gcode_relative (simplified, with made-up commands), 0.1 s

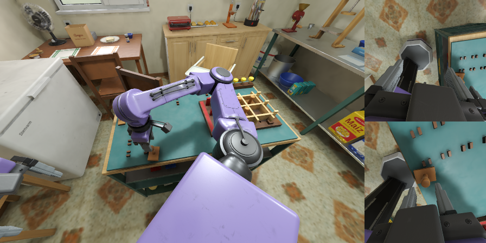R 345 -165 122, 1 0 -100, 61 -79 1, 42. L 370 111 251, 0 0 -100, 48 -88 0, 94. Base. Head -52 52. Camera 96 -60 559, 38 -49 -78, -79 -61 0

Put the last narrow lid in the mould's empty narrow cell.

T1 G91 G1 X-0.1 Y0.2 Z-11.7
